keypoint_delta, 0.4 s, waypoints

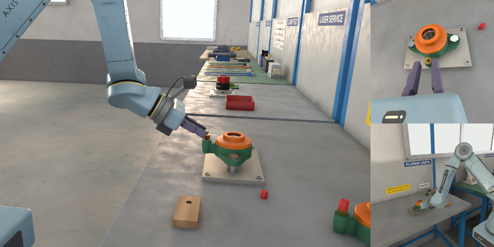R 41 233 720, 86 50 2, 0 3 -100, 23. Camera 313, 1 28 96, 100 -2 0

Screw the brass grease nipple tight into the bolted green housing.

R531456498449564497434574499
